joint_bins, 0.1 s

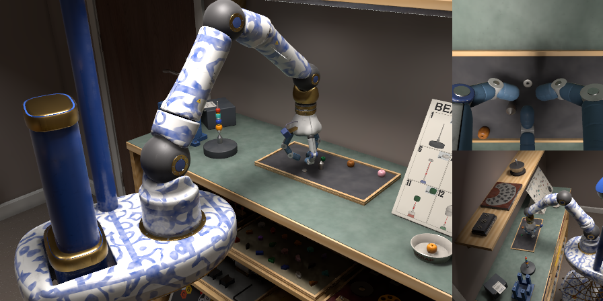R joints -19 30 -6 102 4 49 -69, 511 113 45, -1 0 -100, 17 98 0, 23, tips 0 -20 133, 17 10 133, -17 9 132. Torso joints 552. Base. Camera -231 -987 694, 37 83 -42, 90 -43 -5

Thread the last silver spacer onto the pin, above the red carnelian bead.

128 128 128 128 128 128 128 42 128 128 128 128 128 128 128 128 128 128 128 128 128
